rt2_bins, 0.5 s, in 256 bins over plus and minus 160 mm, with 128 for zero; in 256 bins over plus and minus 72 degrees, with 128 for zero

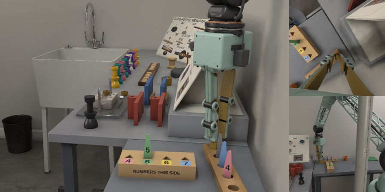R 736 425 68, -1 0 -100, 65 76 -1, 26. Camera 664 -353 375, -13 95 -28, 99 14 1

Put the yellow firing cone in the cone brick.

0 128 128 116 128 128 128 217
